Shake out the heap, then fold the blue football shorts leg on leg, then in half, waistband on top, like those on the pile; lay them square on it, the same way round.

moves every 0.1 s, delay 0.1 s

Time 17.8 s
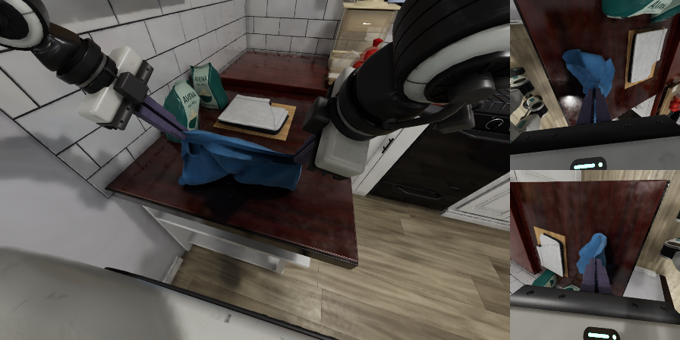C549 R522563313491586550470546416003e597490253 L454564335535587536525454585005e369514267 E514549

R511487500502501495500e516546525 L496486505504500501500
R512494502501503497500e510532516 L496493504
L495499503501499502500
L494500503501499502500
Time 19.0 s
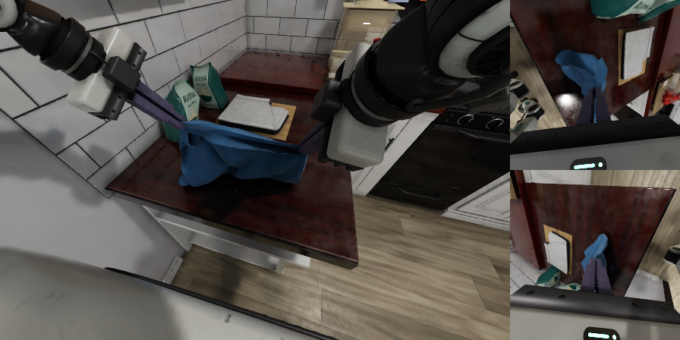C549 R523558314492584554474550418003e602502260 L455559335537584539527450583005e369514267 E514549

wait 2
R504494501496505503500 L498497504500499501500
R502486504494508509500 L503493504
R502482506494510511500 L506491504500500500500
R500480506494510512500 L509490503
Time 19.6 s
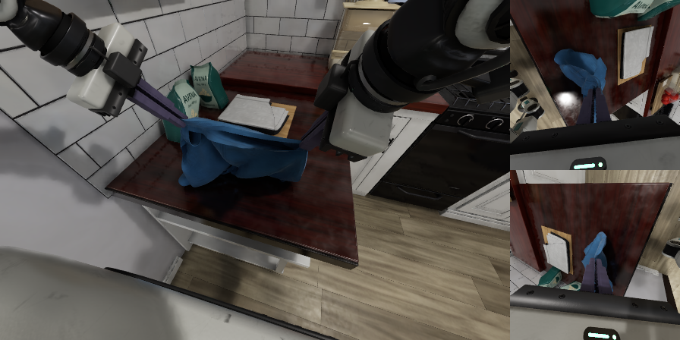C549 R523554315488586550464543417003e603503259 L456557336537585539527451583005e371510268 E514549

R497479507495510513500 L509490503500501498500
R497480507495510514500 L511491502
R496479507495509514500 L511491502499501498500
R496479507495509513500 L512490501499501498500
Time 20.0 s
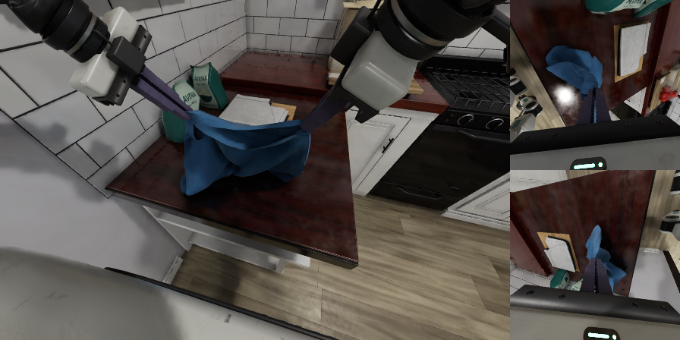C549 R522545318477586545445527421003e605504258 L461553337539584538527450583005e374505269 E514549

R496479508495509513500 L511490501500501497500
R496479507496509514500 L511490502500501497500
R496478507496509514500 L511490501499501497500
R497477508496508513500 L511491501500501498500
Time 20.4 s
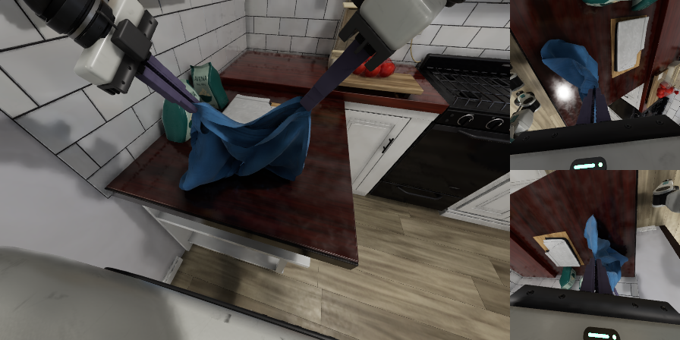C549 R521536321466584543431509428003e606505258 L465548338543583536526451583005e376502271 E514549

R497471510500507509500 L512493501500502498500
R499464511504507506500 L514494499499502497500
R499460512506507504500e492483496 L515495498499501497500
R500460513506507504500e491481495 L515495498500501497500
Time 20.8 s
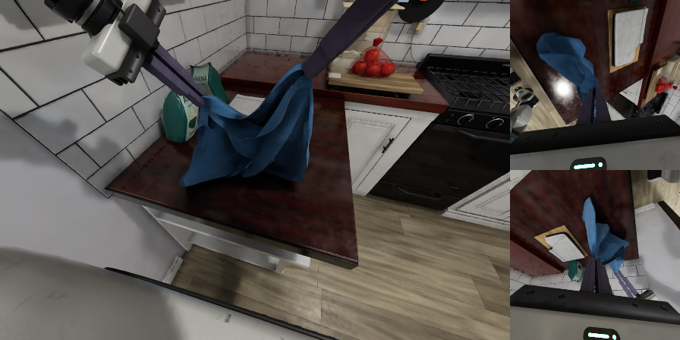C549 R520522325460578548423500436003e603500257 L471545338546582534526451583005e379499273 E514549

R500460513506507504500 L515494499500502497500
R500460512506507504500 L514495499499502497500
R500460512507507504500 L514495499499502497500
R500460513507507504500 L515495498500502497500
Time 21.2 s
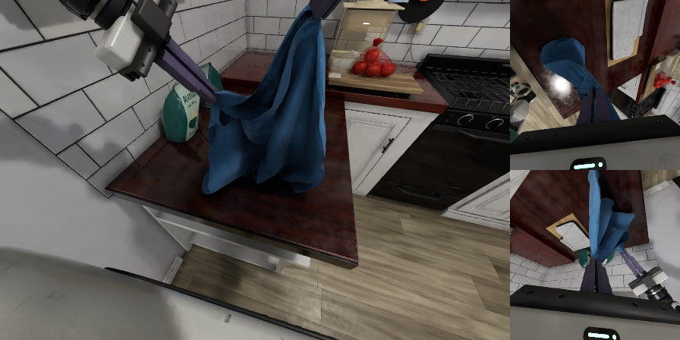C549 R520505331462572558417501445003e599494256 L478543337550580532526451583005e382496275 E514549

R500459512506507504500 L515495498500502497500
R500462511506507504500 L513496499499501497500
R501477507 L507497500
R501492503502502501500 L502499499
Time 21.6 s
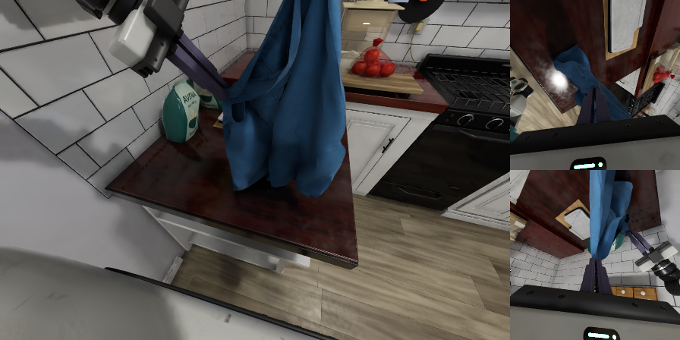C549 R520488336464565567412500453003e594488255 L484541337554579530526450583005e384495276 E514549

hold
hold
L500501500
L500501500
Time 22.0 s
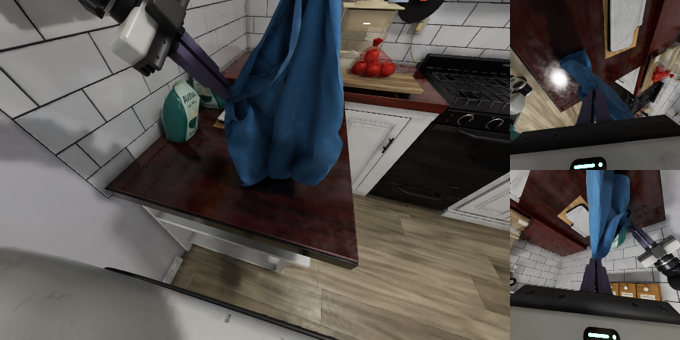C549 R520488336465564568411500454003e594488255 L484541336554578530526450583005e384495276 E514549

hold
hold
hold
hold
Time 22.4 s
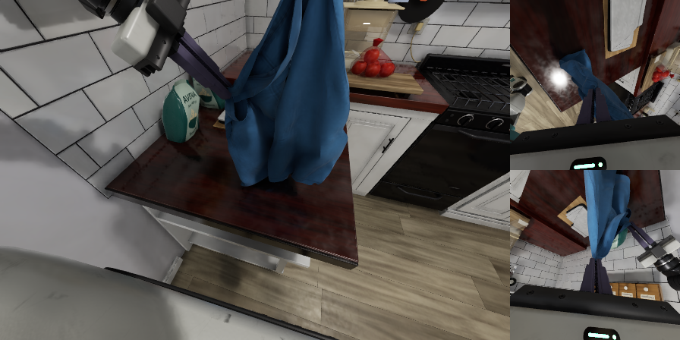C549 R520488336465564568411500454003e594488255 L484541336554578530526450583005e384495276 E514549

hold
hold
hold
hold
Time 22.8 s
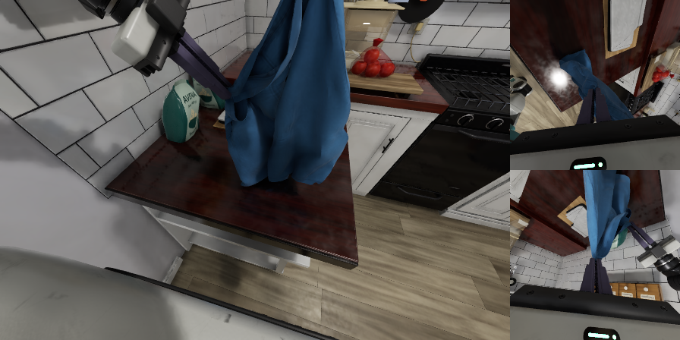C549 R520488336465564568411500454003e594488255 L484541336554578530526450583005e384495276 E514549

hold
hold
hold
hold
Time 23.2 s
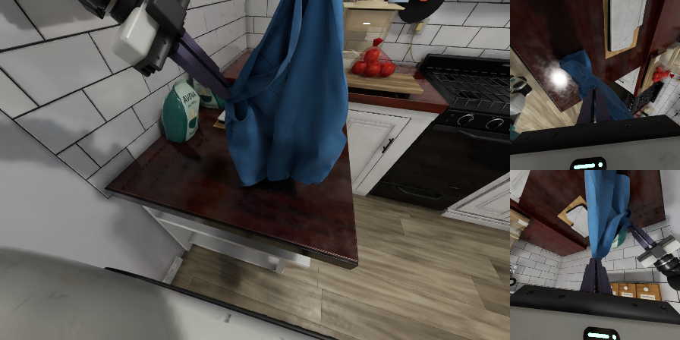C549 R520488336465564568411500454003e594488255 L484541336554578530526450583005e384495276 E514549

hold
hold
hold
hold
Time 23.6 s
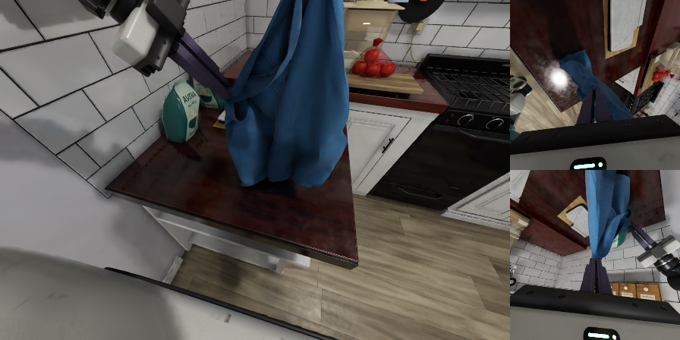C549 R520488336465564568411500454003e594488255 L484541336554578530526450583005e384495276 E514549

hold
hold
hold
hold
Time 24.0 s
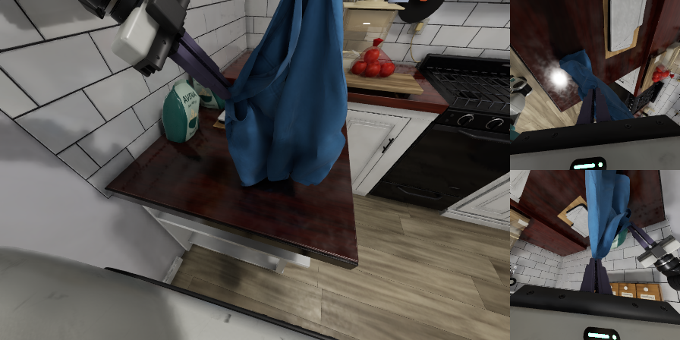C549 R520488336465564568411500454003e594488255 L484541336554578530526450583005e384495276 E514549

hold
hold
hold
hold
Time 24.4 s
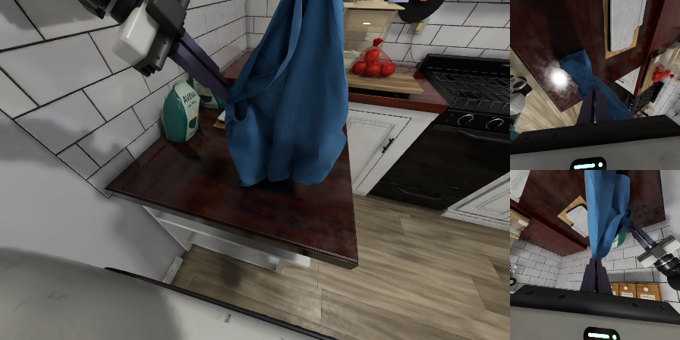C549 R520488336465564568411500454003e594488255 L484541336554578530526450583005e384495276 E514549

hold
hold
hold
hold
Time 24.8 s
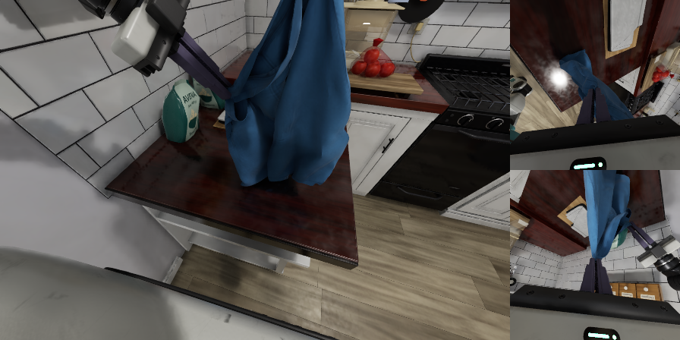C549 R520488336465564568411500454003e594488255 L484541336554578530526450583005e384495276 E514549

hold
hold
hold
hold
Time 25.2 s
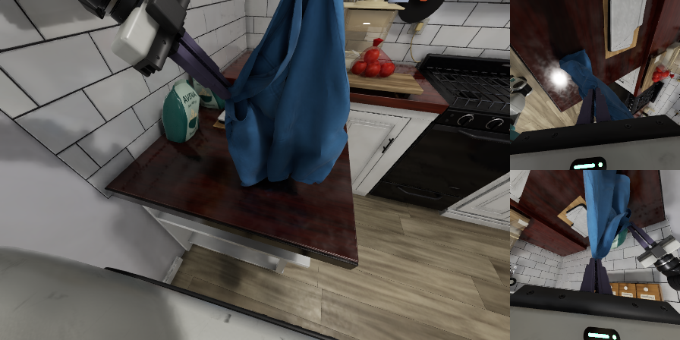C549 R520488336465564568411500454003e594488255 L484541336554578530526450583005e384495276 E514549

hold
L500501500500500500515
hold
hold
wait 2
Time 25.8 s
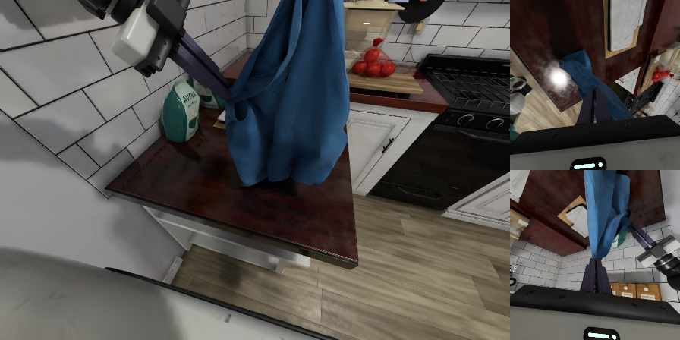C549 R520488336465564568411500454003e594488255 L484541336554578530526450583020e384495276 E514549

L500499500
hold
hold
L500499500500500500520
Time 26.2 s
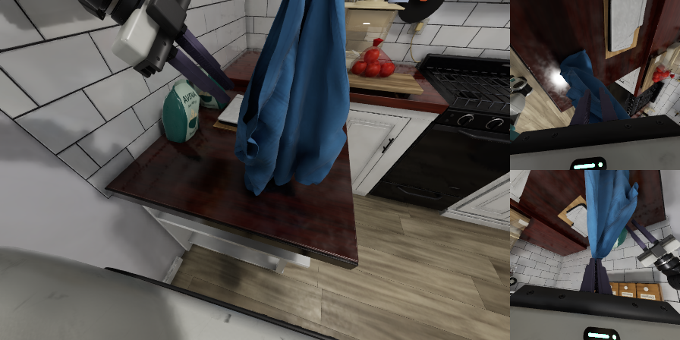C549 R520488336465564568411500454003e594488255 L484541337554578530526450583020e384495276 E514549

hold
hold
hold
L495500497499502498515
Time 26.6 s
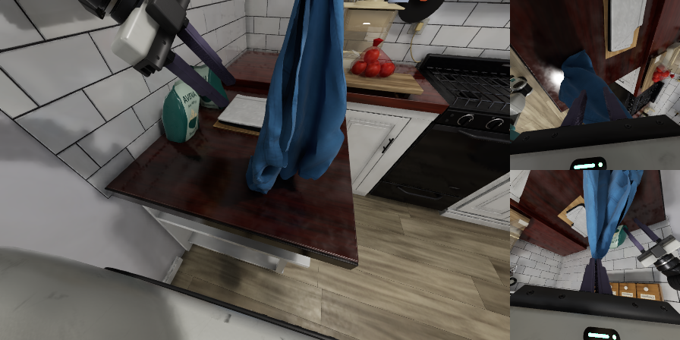C549 R520488336465564568411500454003e594488255 L484541337554578530526450583040e384495276 E514549

L484501491498505492500
L475501487496508487515
L472500486495509486500
L478506488496508487500
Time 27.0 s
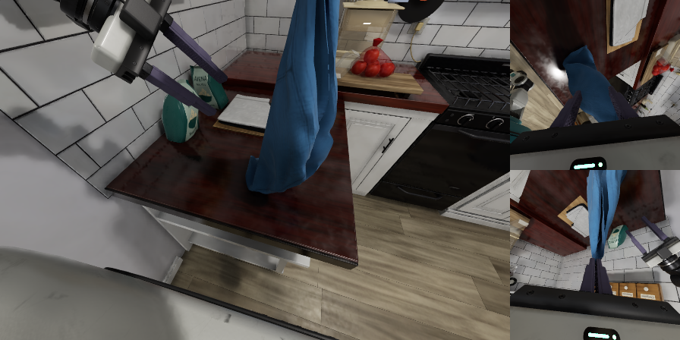C549 R520488336465564568411500454003e594488255 L476541332567571521526450583070e372512272 E514549

L489518489496507489500
L495527490496506491500
L497529491497505491500
L497523493498504493500
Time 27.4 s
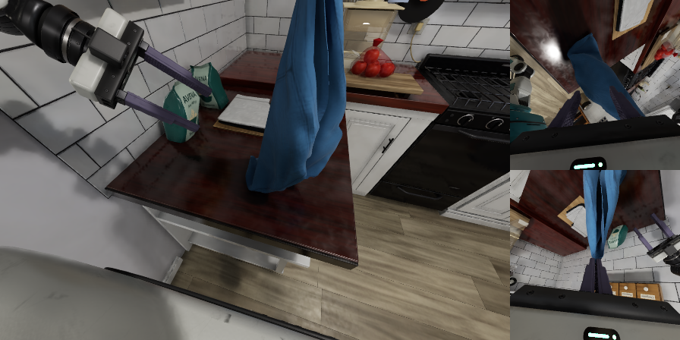C549 R520488336465564568411500454003e594488255 L471550328580560510527450583070e366527267 E514549

L499511496499502496500
hold
hold
hold
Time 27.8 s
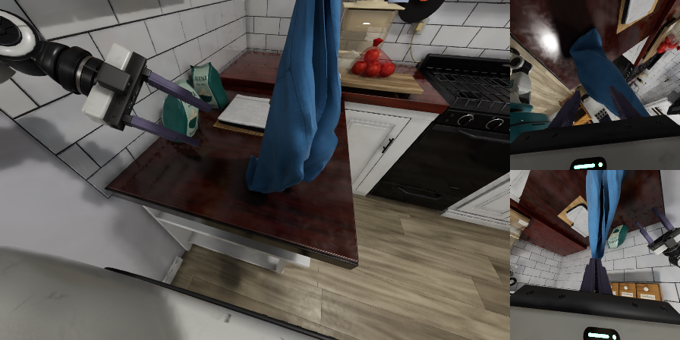C549 R520488336465564568411500454003e594488255 L471554326583555507526450583070e365530266 E514549

L499500500
hold
hold
hold
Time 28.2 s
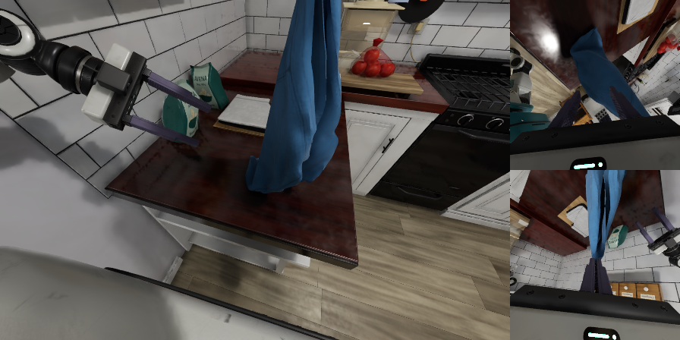C549 R520488336465564568411500454003e594488255 L471554326583555507526450583070e365530266 E514549

hold
hold
hold
hold
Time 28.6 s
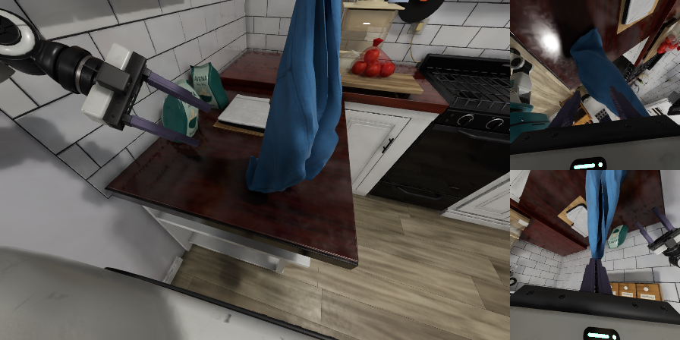C549 R520488336465564568411500454003e594488255 L470554326583555507526450583070e365530266 E514549

hold
hold
hold
hold
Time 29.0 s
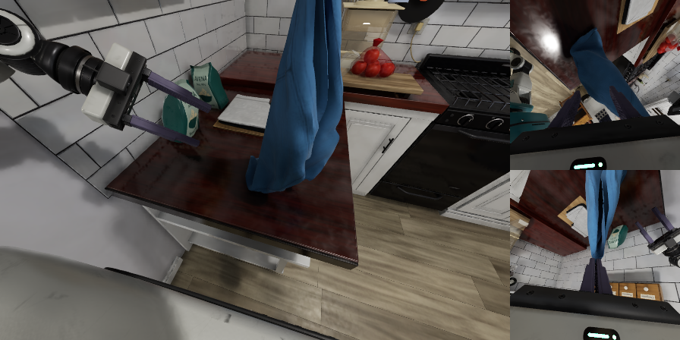C549 R520488336465564568411500454003e594488255 L471554326583555507526450583070e365530266 E514549

hold
hold
hold
hold
